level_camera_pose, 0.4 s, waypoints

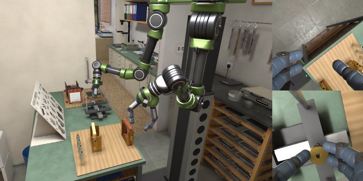R -298 620 1358, -15 99 -3, -23 0 97, 20, tips 0 -19 145, 12 17 146, -12 20 147. L 32 421 676, -24 97 -10, -93 -20 31, 46, tips 0 32 145, 12 -31 147, -12 -31 147. Base. Camera 1605, 2 38 93, 100 -4 0
R425655590485599497477500597020t500500500i500500500m500500500 L508605419476597490407480531046t500500500i500500500m500500500 B500500500

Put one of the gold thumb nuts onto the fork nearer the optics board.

R426656589485599496476500597006t500507497i500497499m500490497
